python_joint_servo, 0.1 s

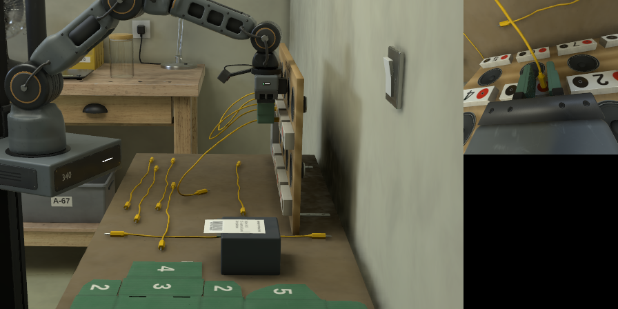R joints -17 42 68 0 70 -7, 600 167 206, 0 0 -100, -41 91 0, 23. Torso joints 504. Base. Camera 1282 -1488 568, -41 88 -25, 91 42 1
arm.servo_j([-0.300, 0.734, 1.189, -0.001, 1.214, -0.121])
arm.gripper.move(0.023)
torso.move(0.504)
base.move(0.000, 0.000, 0.000)

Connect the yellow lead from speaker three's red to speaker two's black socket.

arm.servo_j([-0.299, 0.725, 1.192, 0.000, 1.220, -0.122])
